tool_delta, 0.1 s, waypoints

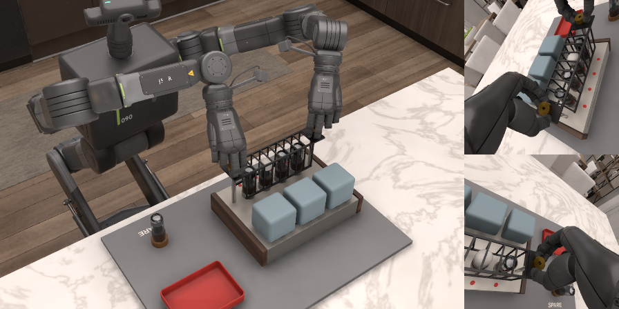R -1 891 940, -1 100 0, 28 0 -96, 17, tips 17 29 124, 23 61 125, 6 62 125, -10 40 63, -21 39 57. L 191 891 1068, -1 100 1, 13 -1 99, 18, tips 14 -29 124, 24 -62 125, 6 -61 125, -10 -41 64, -21 -39 58. Base. Camera 1076, 0 67 74, 100 1 0

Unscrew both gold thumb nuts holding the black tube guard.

R499500499500501417486t499519494i498487496m499489496r500500498l501500498 L501500498501501417484t503479493i498512496m499512495r500500497l501499497 B500500500
